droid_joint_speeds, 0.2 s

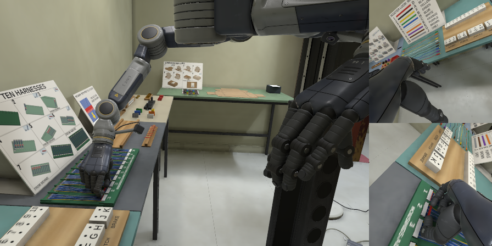R joints 18 75 -135 52 -16 24 96, 551 -73 2, 0 0 -100, 37 93 0, 11, tips 17 27 107, 18 64 108, 6 43 73, -10 40 64, -21 39 58. L joints -5 85 90 131 -54 -113 -118, 302 381 274, 0 0 -100, -100 0 0, 96, tips 15 12 123, 21 -106 124, 4 -106 125, -13 -107 122, -28 -104 102. Torso joints 654. Base. Camera 559 603 411, -33 -90 -28, -94 33 4

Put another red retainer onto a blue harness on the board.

[0.00, 0.00, 0.00, 0.00, 0.00, 0.00, 0.00, 0.86, 0.002, -0.007, 0.002, -0.001, 0.011, 0.003, 0.000, 0.000, 0.000, 0.000, 0.000, 0.000, 0.000, 0.000, 0.000, 0.00, 0.00, 0.00, 0.00, 0.00, 0.00, 0.00, 0.00, 0.000, 0.000, 0.000, 0.000, 0.000, 0.000, 0.000, 0.000, 0.000, 0.000, 0.000, 0.000, 0.000, 0.000, 0.000, 0.000, 0.000, 0.000, 0.00]
